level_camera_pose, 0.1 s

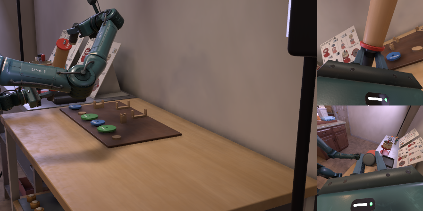R -319 136 1672, -78 21 59, 52 -32 79, 29. L -458 407 1875, 87 -19 46, 47 62 -63, 30. Base. Camera 508, 0 25 97, 100 0 0
R420534668422521559552468579029 L386602719587481546547562437030 B500500500

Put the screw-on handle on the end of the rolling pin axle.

R417532669422522559552468580018 L386601719587481546547561437018
